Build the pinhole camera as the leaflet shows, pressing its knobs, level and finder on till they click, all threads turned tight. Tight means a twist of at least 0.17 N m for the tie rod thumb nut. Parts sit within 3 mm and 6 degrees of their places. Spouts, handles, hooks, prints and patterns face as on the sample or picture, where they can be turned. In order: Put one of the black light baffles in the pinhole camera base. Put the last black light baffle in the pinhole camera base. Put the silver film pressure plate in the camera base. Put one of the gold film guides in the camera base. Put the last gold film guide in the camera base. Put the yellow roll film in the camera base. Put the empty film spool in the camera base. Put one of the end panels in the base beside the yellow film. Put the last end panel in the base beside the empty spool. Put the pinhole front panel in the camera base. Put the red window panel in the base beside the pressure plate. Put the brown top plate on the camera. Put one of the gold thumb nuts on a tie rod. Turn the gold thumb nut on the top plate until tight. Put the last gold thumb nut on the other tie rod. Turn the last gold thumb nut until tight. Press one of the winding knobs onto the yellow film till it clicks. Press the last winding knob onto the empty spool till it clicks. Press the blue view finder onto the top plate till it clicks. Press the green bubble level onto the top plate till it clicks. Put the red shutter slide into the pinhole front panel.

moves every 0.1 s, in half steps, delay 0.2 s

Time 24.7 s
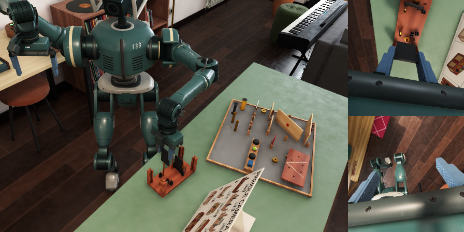C540 R398648467500600501401500490110e356609527 L511705431499600500571501430041e549652496

L502544501
L502530501
L500514500
hold
hold
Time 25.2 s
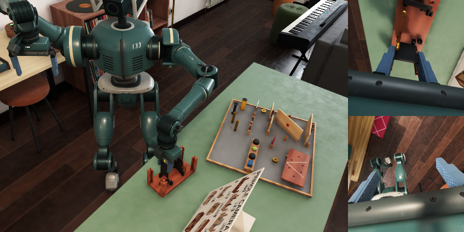C540 R398648467500600501401500490110e356609527 L511720431499600500571500430041e550659496

hold
L500502500498500499500
L501504498
L501508498
L500512500
L500512500
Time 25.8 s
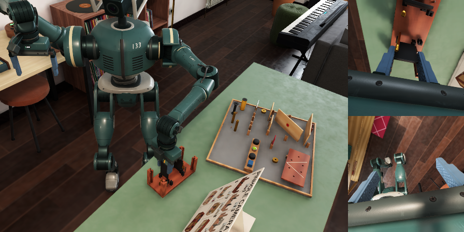C540 R398648467500600501401500490110e356609527 L511721431499600499571500430041e550660496

L500510500
L500510500
L500512500
L500512500
L500512500
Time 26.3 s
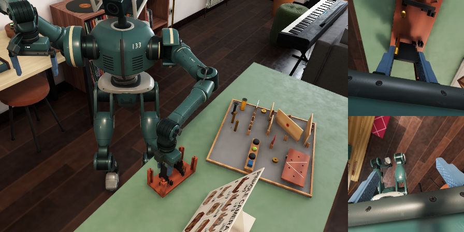C540 R398648467500600501401500490110e356608527 L511724431499600499571500430041e550661495

L500512500
L500512500
hold
L500502500
hold
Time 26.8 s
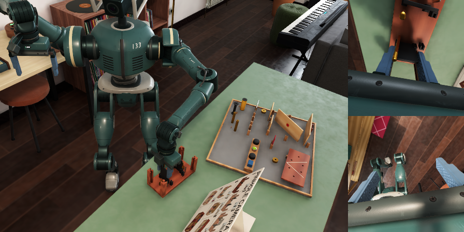C540 R398648467500600501401500490110e356608527 L511728431499600499571500430041e550663495

hold
L500502500499498502510
L500502500499498502508
L500500500500500500500
hold
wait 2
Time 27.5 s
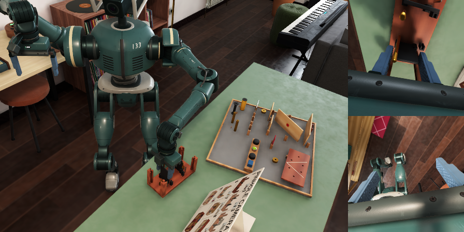C540 R398648467500600501401500490110e356609527 L511728431499600499571500430049e550663495

L500486500
L500468500
L500444500
L505428504500502500500
L519416517500506500500
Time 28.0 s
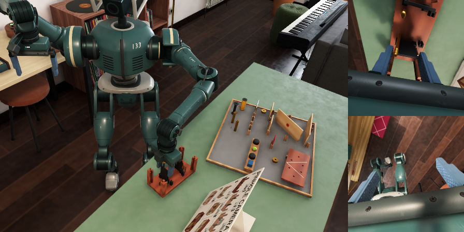C540 R398648467500600501401500490110e356608527 L511723431499600499571500430049e550661496

L534414534500510500540
L551432550500514500540
L565454562502520501537
L573478570502522501500
L575494573500524500500e574496571
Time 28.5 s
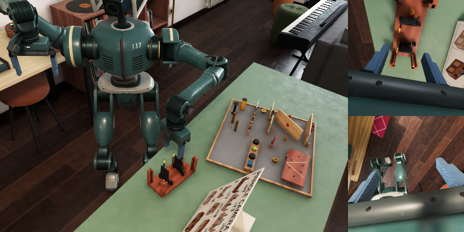C540 R398648467500600501401500490110e356608527 L520703439499600498565499424068e559652502

L577506576500526500500
L577510576503526499500
L577512574503524499500
L577512574502524501500
L577512574500524500500
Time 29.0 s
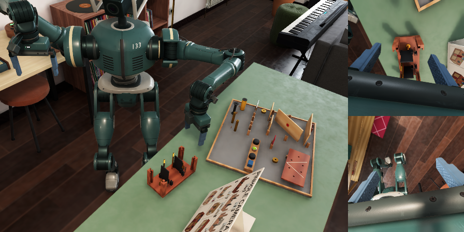C540 R398648467500600501401500490110e356609527 L540703459499600499545499411092e579652522

L577512574501524498500
L577514574503524499500
L577514574502524501500
L577512574500524500500
L577512574501526498500
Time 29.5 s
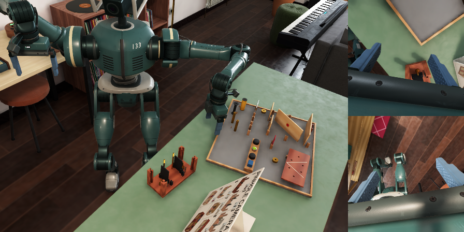C540 R398648467500600501401500490110e356609527 L561706479499600499524499403092e590659546

L575512573501526498500
L575512573502524501500
L577512574502524501500
L577512574501524498500e487526577
L575512573501526498500e484530574
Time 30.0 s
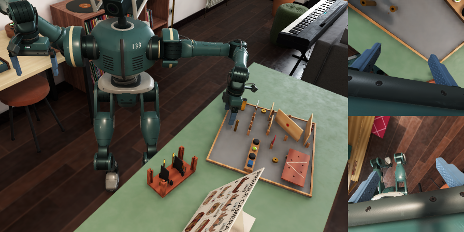C540 R398648467500600501401500490110e356609527 L582709499499600499501499400092e593666572

L575512573500526500500e482528564
L577512576500526500500
L577512574500524500500
L575512573501524498500
L574514572501522498500e482494542
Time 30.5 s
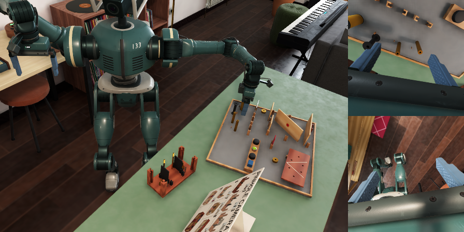C540 R398648467500600501401500490110e356609527 L603713520500600498477498403092e588673591

L571516569501516498500e483496536
L564516564500512500500
L551518550500508500500
L540518539
L524518525
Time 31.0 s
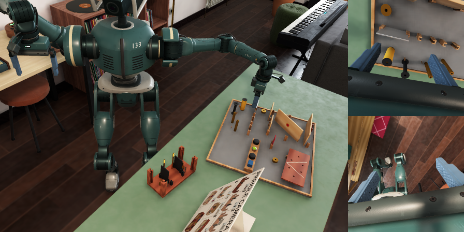C540 R398648467500600501401500490110e356608527 L622717538500600498462498407092e583674602

L512518514
L505512504
hold
hold
L501498498500502500500
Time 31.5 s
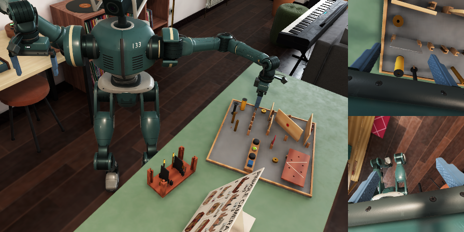C540 R398648467500600501401500490110e356608527 L627721543500600499462499408092e582674604

hold
hold
L498508499500500500488
L498516499
L500526500
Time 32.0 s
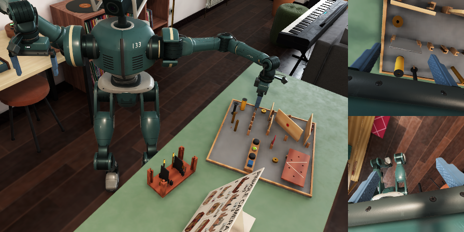C540 R398648467500600501401500490110e356608527 L627721543500600499461499408092e582674603

L500532500e500506500
L500532500e500508500
L500526500e500506500
L500516500e501504498
L500510500
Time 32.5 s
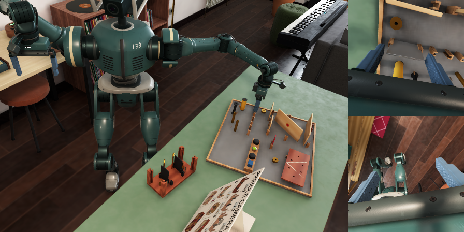C540 R398648467500600501401500490110e356609527 L627728542500600499461499408080e582675604

L500506500
hold
hold
L500500500500500500460
L500500500500500500460
L500500500500500500460
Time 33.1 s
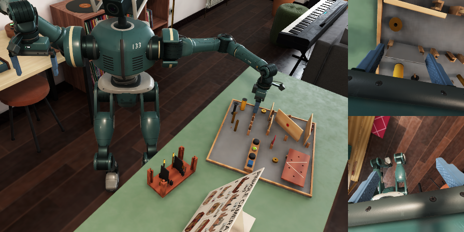C540 R398648467500600501401500490110e356609527 L627730542500600499461499408080e582675604

L500500500500500500460
L500500500500500500490
L500500500500500500490
L500500500500500500490
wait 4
L500484500
L500466500
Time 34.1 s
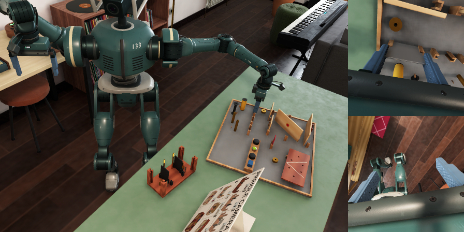C540 R398648467500600501401500490110e356609527 L627730542500600499461499408067e582675604

L500442500
L494424493e506492492
L474428469e511484483
L450444444500502500500e513478479
L433466426502504501500
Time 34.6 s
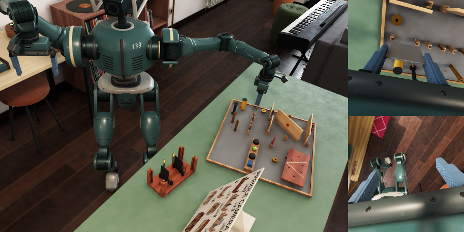C540 R398648467500600501401500490110e356609527 L626716541500600498461498408067e582674603

L428482419500506500500
L426494419500508500500
L424496418500510500500
L424496418499510502500
L426496419499508502500
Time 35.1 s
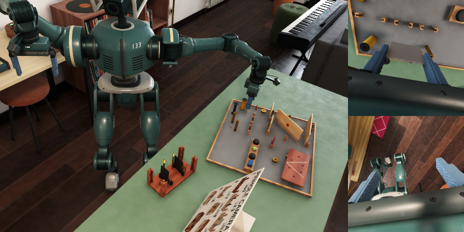C540 R398648467500600501401500490110e356608527 L607710521501600499456500410067e587669594

L424496418500508500500
L424496418500510500500
L426496419497510501500
L426494419497508501500
L426494419500508500500
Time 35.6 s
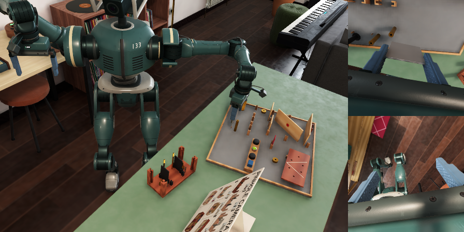C540 R398648467500600501401500490110e356608527 L586709499500600500448500414067e592666576

Re502500501 L424496418500510500500e493484404
L424496418500510500500e487482403
L426494419498508499500e480484405
L423498420499508502500e472486406
L426496419499510502500e465486407
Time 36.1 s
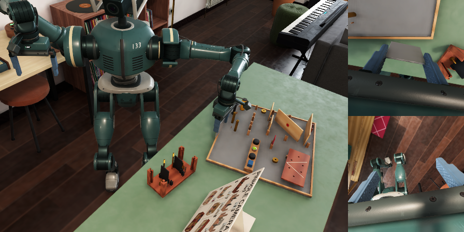C540 R398648467500600501401500490110e356608527 L566707477500600500441500419067e591662550

L426494419500510500500e458488409
L423496420498508499500e449486409
L423496420498508499500
L426496419497510501500
L426500419499510502500
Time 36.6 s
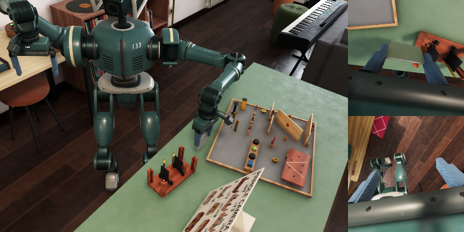C540 R398648467500600501401500490110e356608527 L545707455500600500435500424067e581658524

L427510421500506500500
L436530430498504499500
L452548445498504499500
L474558469
L492558488
